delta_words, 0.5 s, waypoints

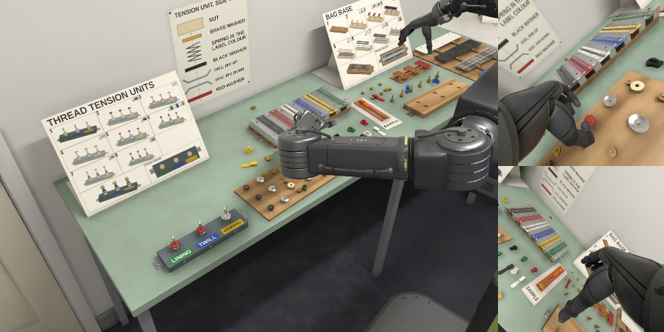R 493 642 1288, 0 100 0, -72 0 69, 81, tips 13 -10 103, 18 89 104, 3 90 105, -11 90 102, -24 88 86. L 125 887 1102, 12 99 6, 47 0 -88, 18, tips 14 -18 91, 14 -60 92, 5 -36 62, -8 -34 55, -18 -32 49. Base. Camera 933, -3 65 76, 100 4 0

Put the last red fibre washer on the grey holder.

R right 0 tipaway 0 L left 3 down 31 near 2t500500500i500500500m500500500r500500500l500500500 B500500500
